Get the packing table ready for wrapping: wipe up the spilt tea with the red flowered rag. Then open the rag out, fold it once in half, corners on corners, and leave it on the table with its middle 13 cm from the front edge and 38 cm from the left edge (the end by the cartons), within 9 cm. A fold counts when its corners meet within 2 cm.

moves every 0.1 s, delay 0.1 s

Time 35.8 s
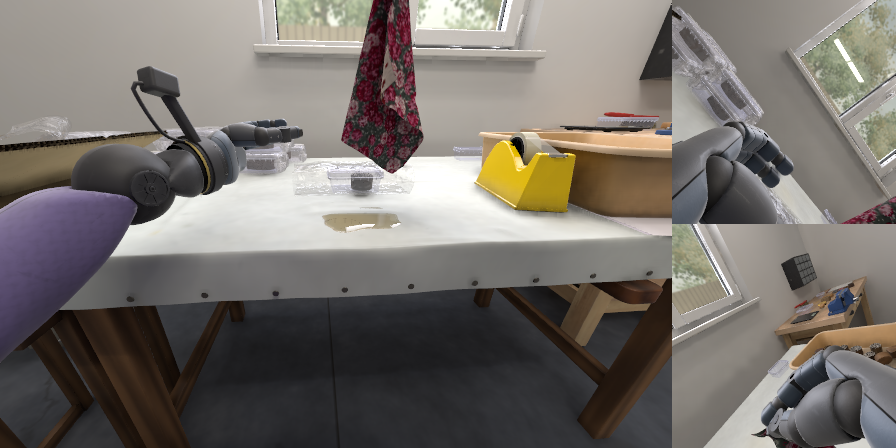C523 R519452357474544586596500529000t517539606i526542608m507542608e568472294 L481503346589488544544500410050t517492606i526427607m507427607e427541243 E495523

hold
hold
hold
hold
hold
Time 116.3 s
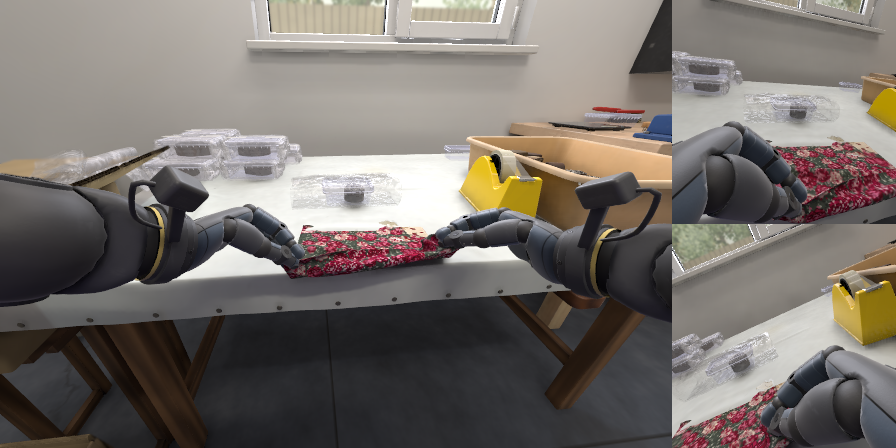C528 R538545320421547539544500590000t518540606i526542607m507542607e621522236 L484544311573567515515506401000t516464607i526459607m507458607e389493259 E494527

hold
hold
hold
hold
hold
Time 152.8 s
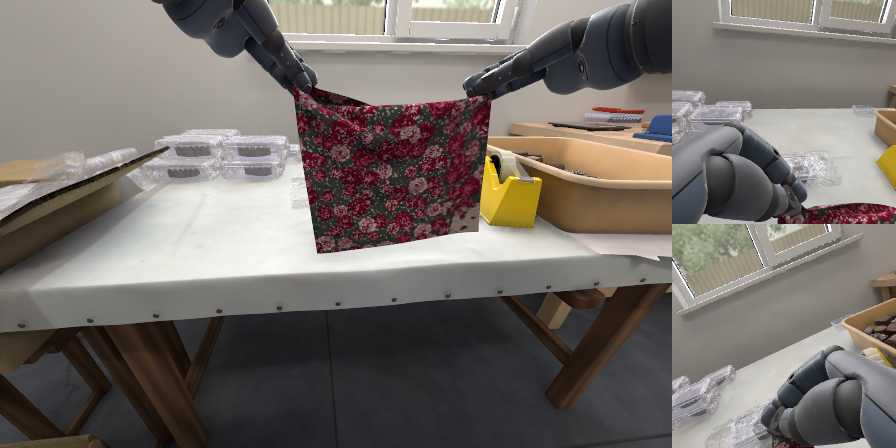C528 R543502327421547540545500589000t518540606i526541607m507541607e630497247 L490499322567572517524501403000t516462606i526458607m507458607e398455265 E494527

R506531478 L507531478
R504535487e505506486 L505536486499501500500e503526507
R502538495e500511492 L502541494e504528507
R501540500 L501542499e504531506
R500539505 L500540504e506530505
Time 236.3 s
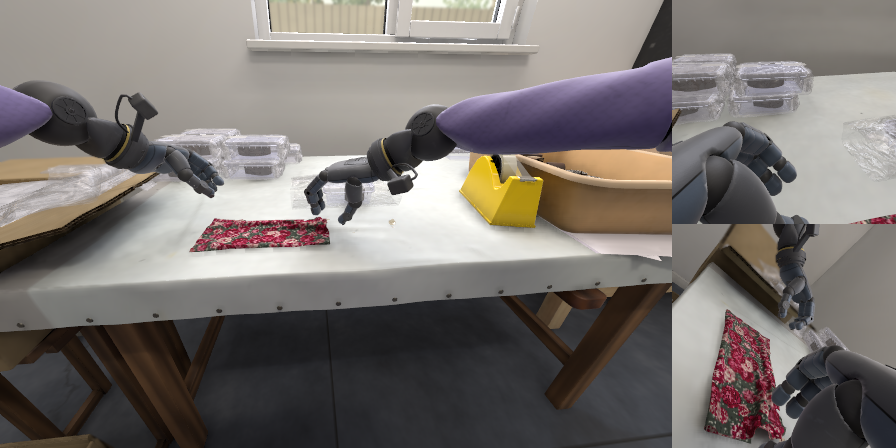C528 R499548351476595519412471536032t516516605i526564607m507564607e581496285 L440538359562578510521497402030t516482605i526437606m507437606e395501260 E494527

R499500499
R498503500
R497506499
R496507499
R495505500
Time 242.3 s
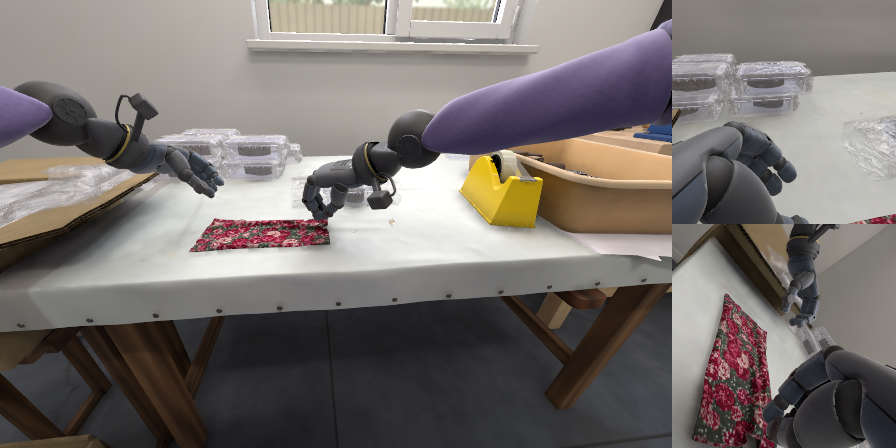C528 R495548353484592535411471536000t517536605i526544607m507544607e578489288 L440538359562578510521497402030t516482605i526437606m507437606e395501260 E494527

Rt501502499i500499499
Ri500500499m500500499
R500498497
Rt501503499i500499500
R503497498t501502499i500499500e499496501
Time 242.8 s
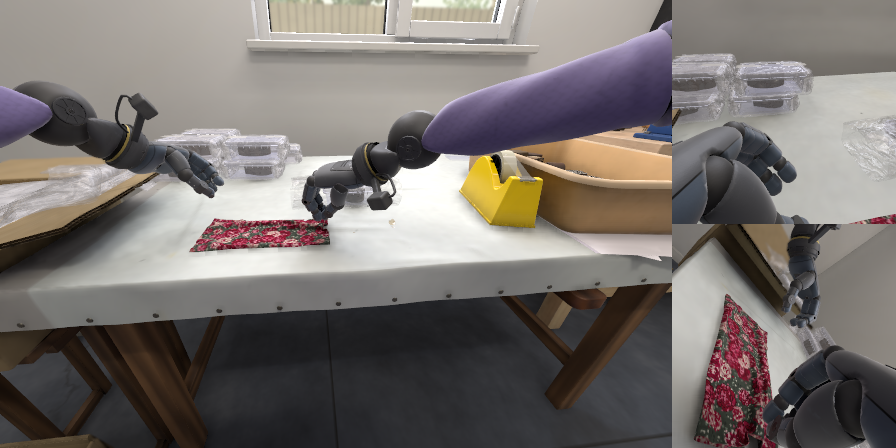C528 R495548353484592535411471536000t517536605i526544606m507544606e578489288 L440538359562578510521497402030t516482605i526437606m507437606e395501260 E494527

R508496500t501497500i500503501m500503501
R516495504t501488500i500513501m500512501
R526495508t501485500i500516500
R534495513t500488500i500511500m500510500
R538498516t499489500i500510499m500510499
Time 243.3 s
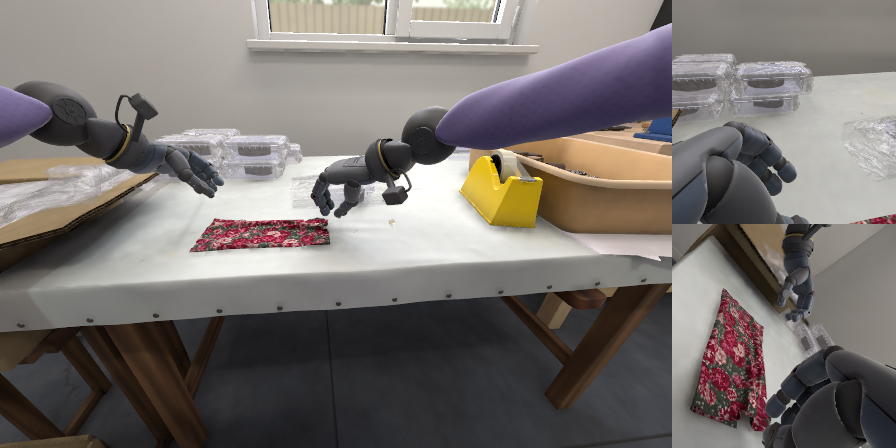C528 R504547356484592535411471536015t518525605i526556607m507556607e584489286 L440538359562578510521497402030t516482605i526437606m507437606e395501260 E494527

R539501518t499491501i500509500m500509500
R538501518t500492501i500508500m500508500
R531500515t500494500i500506500m500506500
R521500510t500497500
R511499505i500501499m500501499
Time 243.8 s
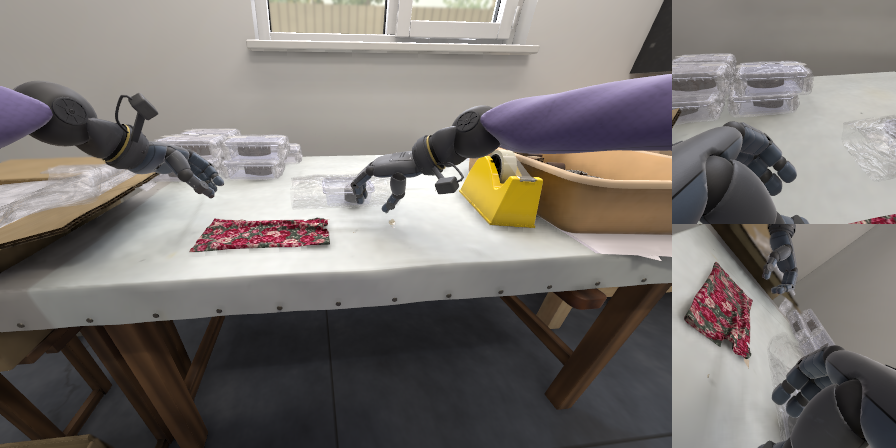C528 R523548365484593534411471536038t517514606i526567607m507567607e588497283 L440538359562578510521497402030t516482605i526437606m507437606e395501260 E494527

R504499501
R500498499501501500500
hold
R500498499
R499498498499501500500t500506500i500495500m500495500
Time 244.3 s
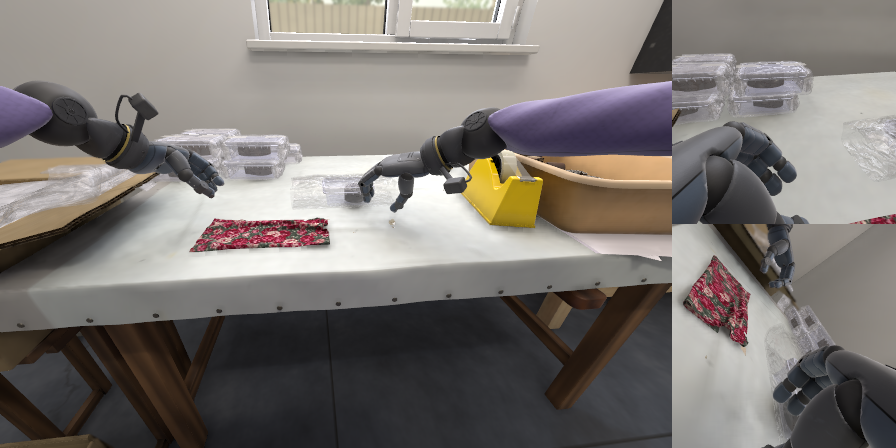C528 R524548366484592535412471536039t517513606i526568606m507568606e589497283 L440538359562578510521497402030t516482605i526437606m507437606e395501260 E494527

R496497496499503500500
R491495494498506501500e499489504
R485495492495510501500t500504499m500499500e495477508
R483494491494512501500t500501500i500499500m500499500e491470510
R486495492496510502500t500506499i500496499m500498500e490472509
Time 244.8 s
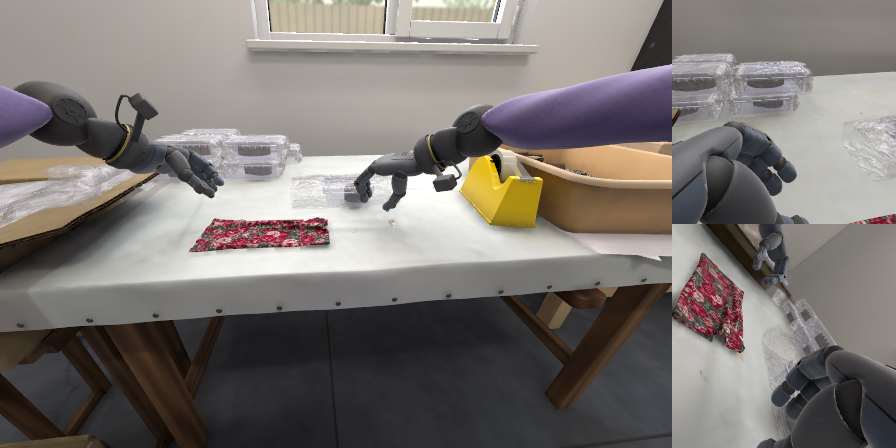C528 R520547364487594532417472548028t517519605i526563606m507563606e588488285 L440538359562578510521497402030t516482605i526437606m507437606e395501260 E494527

R489496492496509502500t499499500i500499500m500499500e489477507
R490497492496509501500e488481505
R488495491496509501500e489488504
R486495490495510502500e493500502
R484495490494512502500
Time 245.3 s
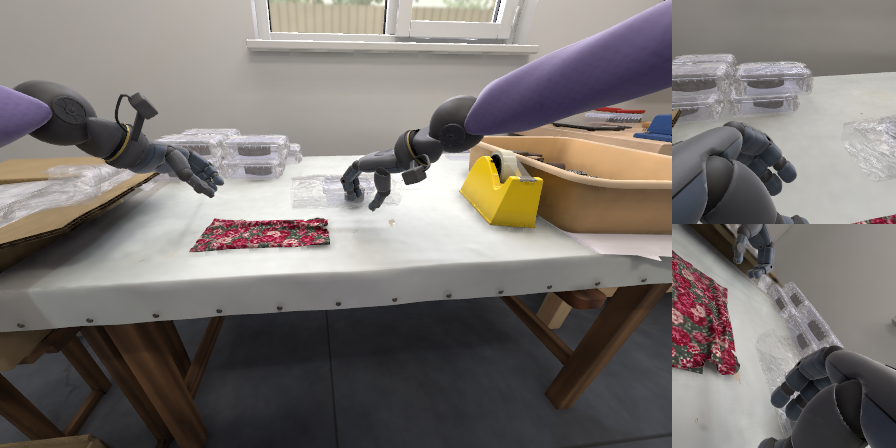C528 R513545362489596528427474563027t517519605i526561606m507561606e583479288 L440538359562578510521497402030t516482605i526437606m507437606e395501260 E494527

R482494491494514502500
R481493491494515503500
R481495491494516503500
R481497492494516503500
R481499492494516502500
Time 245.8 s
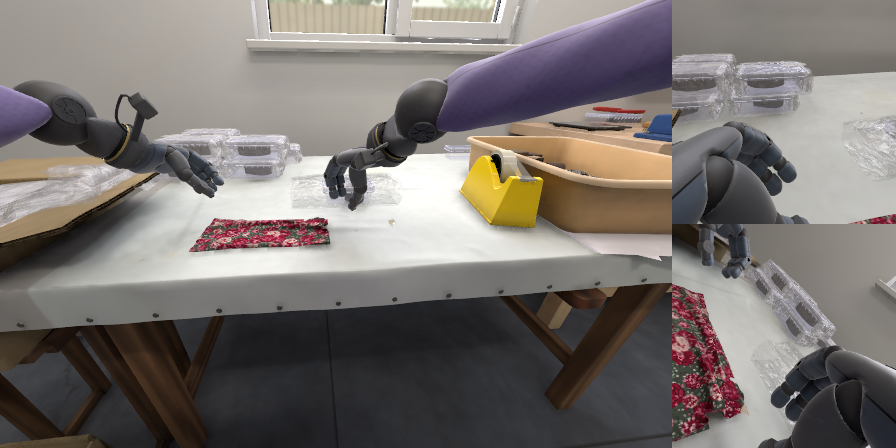C528 R503543357491598519448479583027t516519605i526562606m507562606e578484289 L440538359562578510521497402030t516482605i526437606m507437606e395501260 E494527

R481500492494516502500
R481501493494516502500
R481501493493515502500
R483502493494514502500
R486503494495512502500
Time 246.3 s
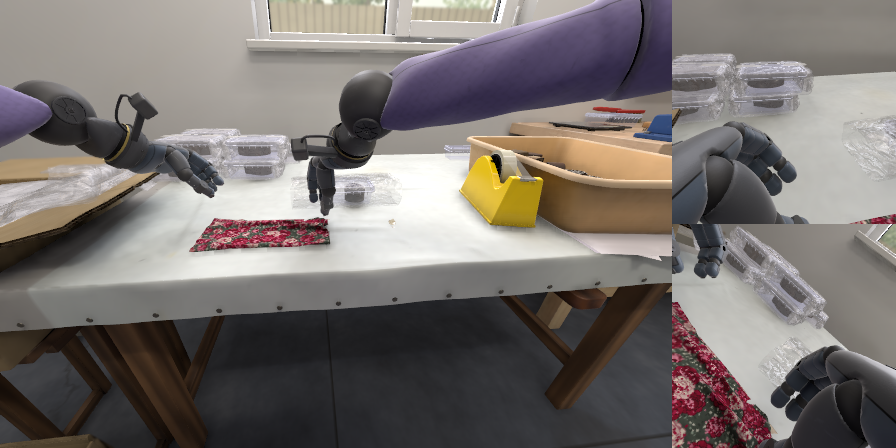C528 R492544354491599510476488596027t516519605i526562606m507562606e566487289 L440538359562578510521497402030t516482605i526437606m507437606e395501260 E494527

R490506496496509502500
R494510497498506501500
R497512498499504500500
R497511498499502501500
R499508498
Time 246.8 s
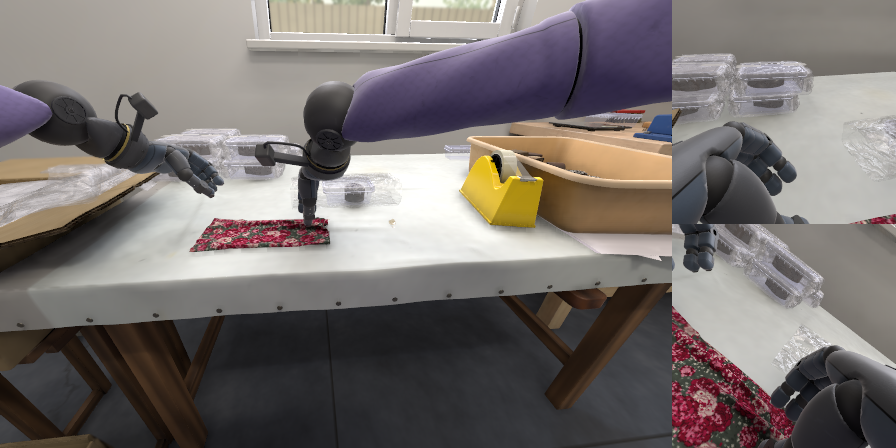C528 R488549352490599506489493599027t516519605i526562606m507562606e559491288 L440538359562578510521497402030t516482605i526437606m507437606e395501260 E494527

R500505498500501500500e494501499
R500502499
hold
hold
hold
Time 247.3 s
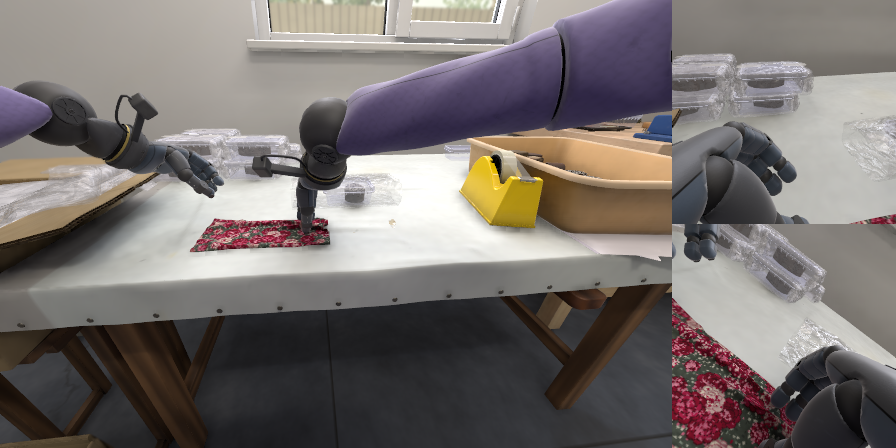C528 R487552352489599506490493599027t516519605i526562606m507562606e558491288 L440538359562578510521497402030t516482605i526437606m507437606e395501260 E494527

hold
hold
R502498499
R502498500
hold
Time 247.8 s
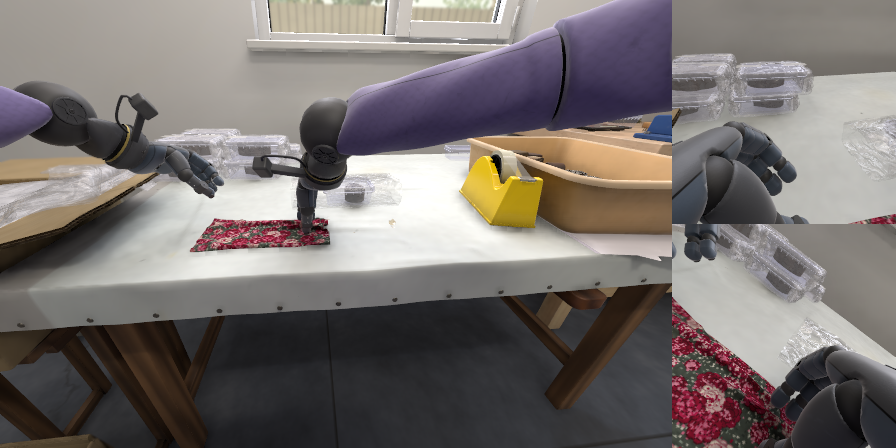C528 R488552352489599506490493599027t516519605i526562606m507562606e558491288 L440538359562578510521497402030t516482605i526437606m507437606e395501260 E494527

hold
hold
R502501502
R502503504
R502503503
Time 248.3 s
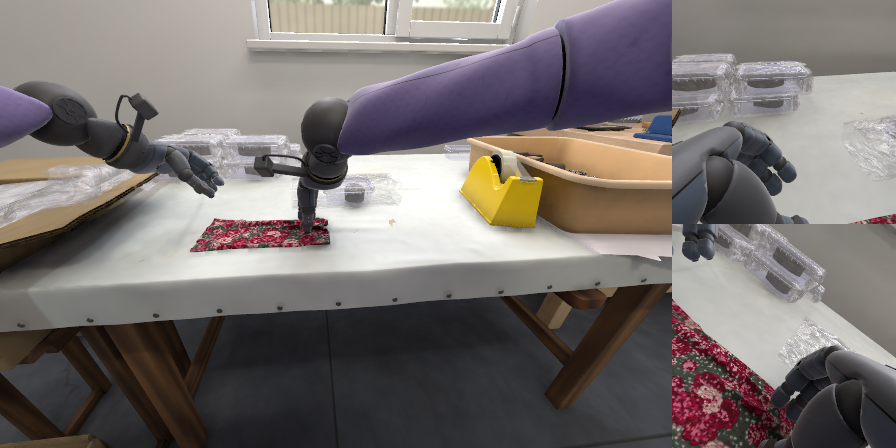C528 R488552353489599506490493599027t516519605i526562606m507562606e558492288 L440538359562578510521497402030t516482605i526437606m507437606e395501260 E494527

R502503501
hold
hold
hold
Rt500504500i500496500m500496500
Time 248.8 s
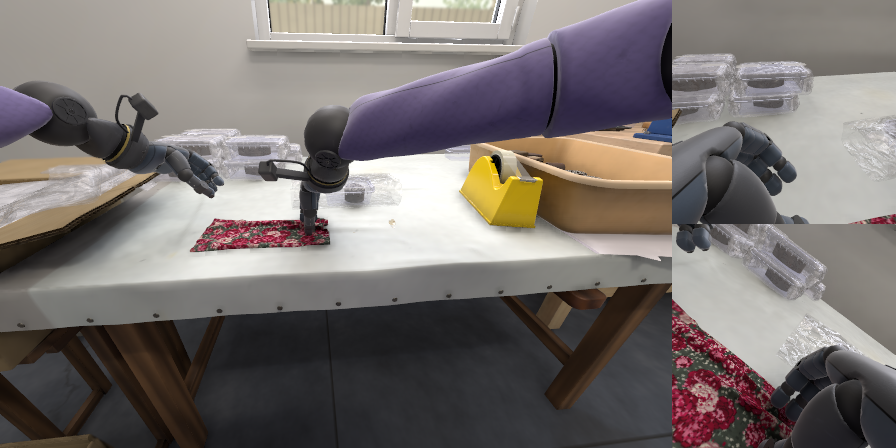C528 R488554354489599506490493599028t517518605i526562606m507562606e557492288 L440538359562578510521497402030t516482605i526437606m507437606e395501260 E494527

hold
Ri500496500m500496500
Rt500504500i500496500m500496500
Rt500504500i500496500m500496500
Rt500504500i500496500m500496500
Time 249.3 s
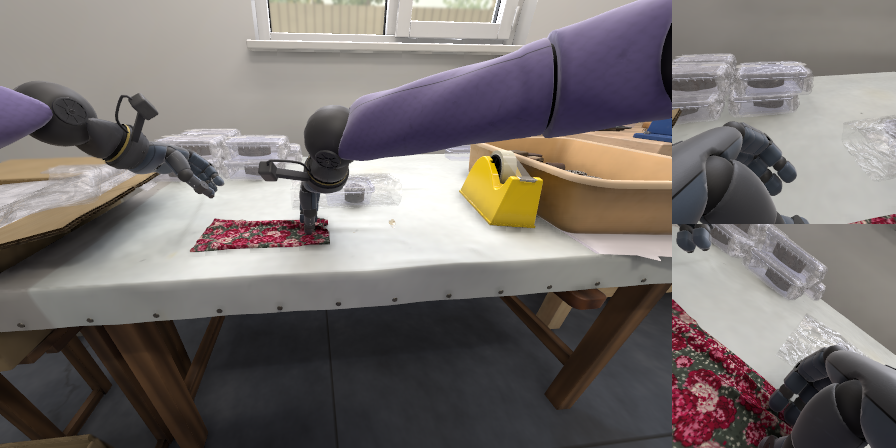C528 R488554354489599506490493599019t517521605i526556606m507556606e557492288 L440538359562578510521497402030t516482605i526437606m507437606e395501260 E494527

Rt500504500i500496500m500496500
Rt500505500i500496500m500496500
Rt500505500i500496501m500496501
Rt500506500i500496501m500496501
Rt500506500i500496500m500496500
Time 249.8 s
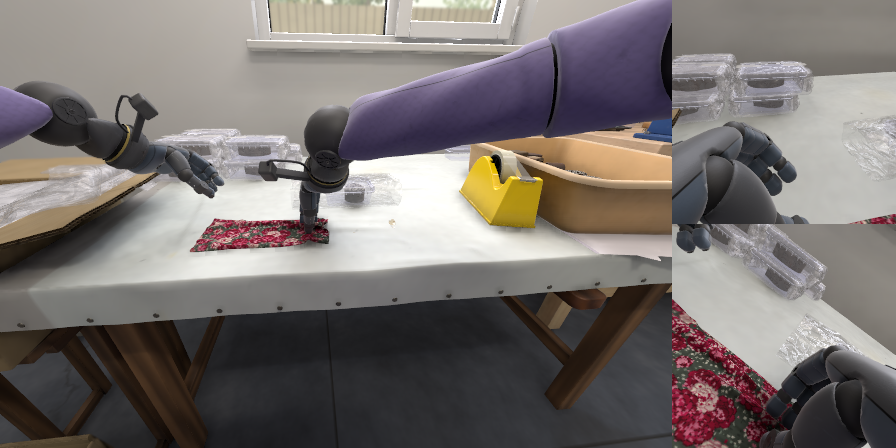C528 R488554354489599506490493599008t517526606i526550607m507550607e557492288 L440538359562578510521497402030t516482605i526437606m507437606e395501260 E494527

Rt500506500i500494500m500494500
Rt500506500i500494500m500494500
Rt499507500i500495500m500495500
Rt499507500i500495500m500495500
Rt500508499i500496499m500496499
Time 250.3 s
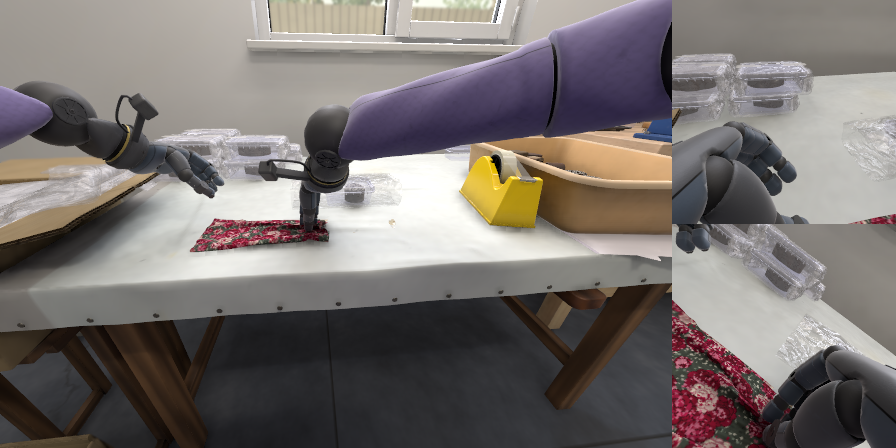C528 R488554354489599506490493599000t517532607i526544608m507544608e557492288 L440538359562578510521497402030t516482605i526437606m507437606e395501260 E494527

Rt500510497i500493497m500495498
Rt502524490i500484491m500490495
Rt504535482i500477485m500485492
Rt505538479i500475483m500484491
hold
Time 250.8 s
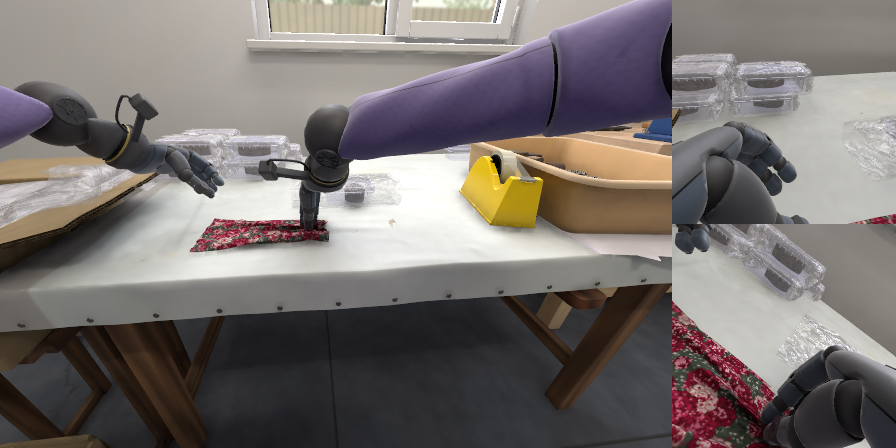C528 R488553354489599506490493599000t517534607i526543608m507543608e557492288 L440538359562578510521497402030t516482605i526437606m507437606e395501260 E494527

hold
hold
hold
hold
R501500497
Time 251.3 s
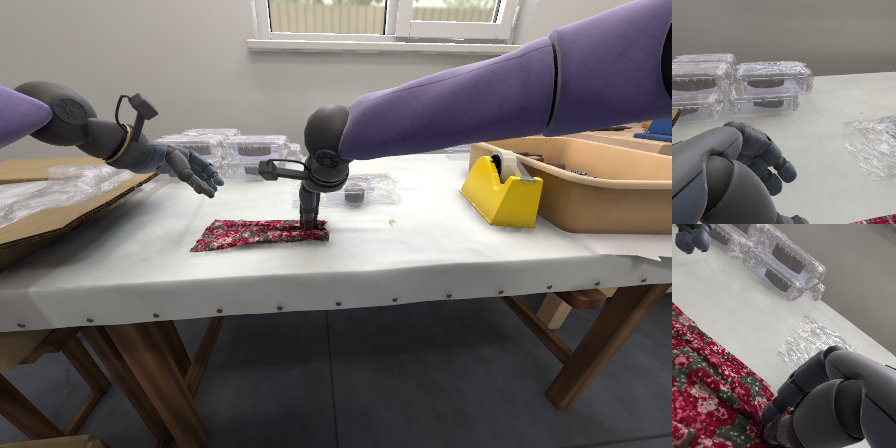C528 R488553354489599506490493599000t517534607i526543608m507543608e557492288 L440538359562578510521497402030t516482605i526437606m507437606e395501260 E494527

R501500496
R501500496
R501500496
R501500496
hold
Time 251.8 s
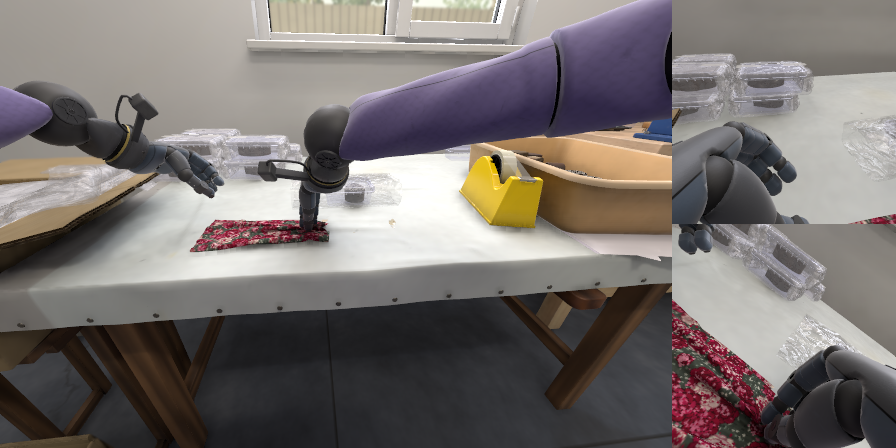C528 R488553353489599506490493599000t517534607i526542608m507542608e558492288 L440538359562578510521497402030t516482605i526437606m507437606e395501260 E494527

hold
hold
hold
hold
hold
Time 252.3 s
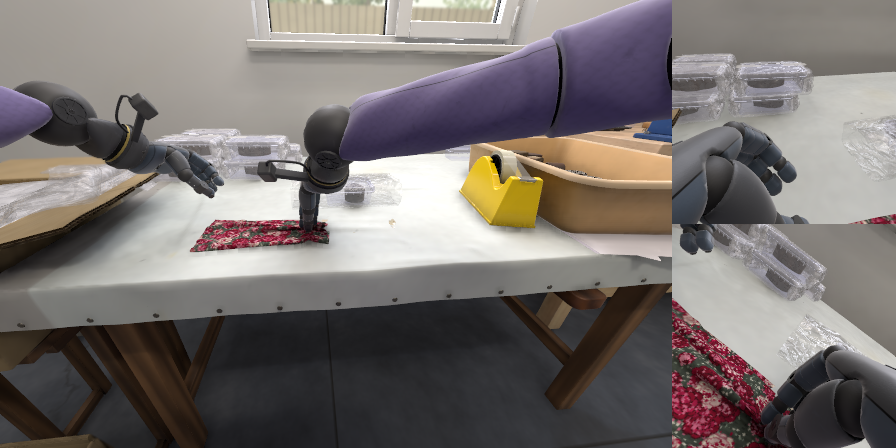C528 R488554353489599506490493599000t517534607i526542608m507542608e558492288 L440538359562578510521497402030t516482605i526437606m507437606e395501260 E494527

hold
hold
hold
hold
hold
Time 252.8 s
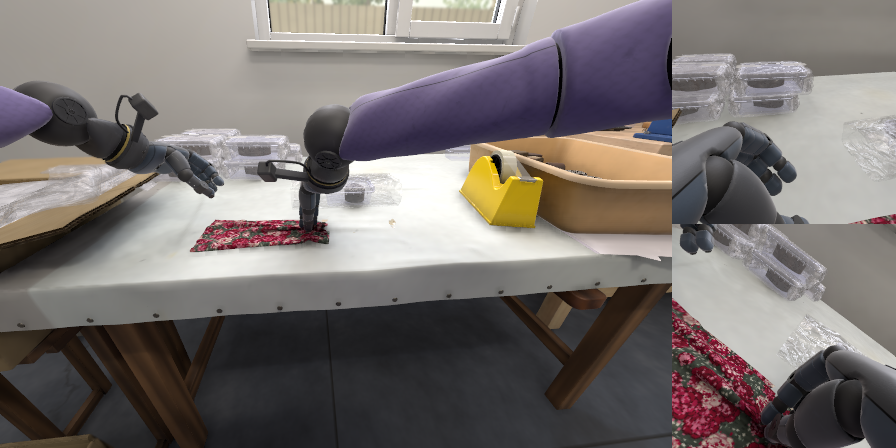C528 R488554353489599506490493599000t517535607i526542608m507542608e558492288 L440538359562578510521497402030t516482605i526437606m507437606e395501260 E494527

hold
hold
hold
hold
hold
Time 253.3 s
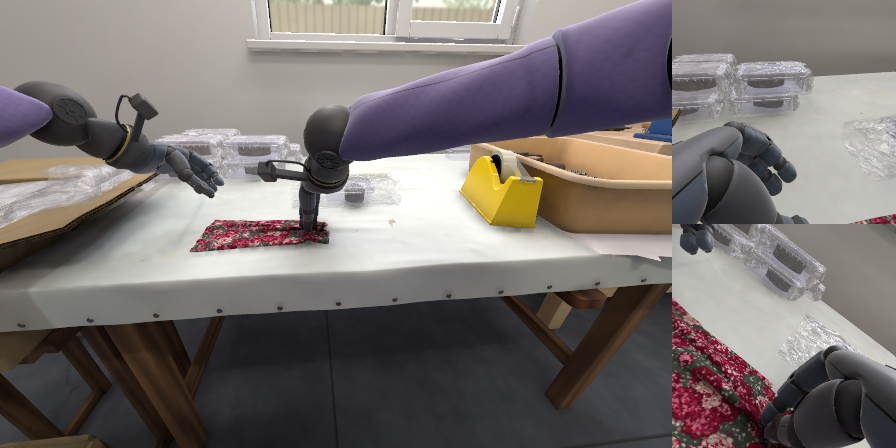C528 R488554353489599506490493599000t517535607i526542608m507542608e558492288 L440538359562578510521497402030t516482605i526437606m507437606e395501260 E494527

hold
hold
hold
hold
hold
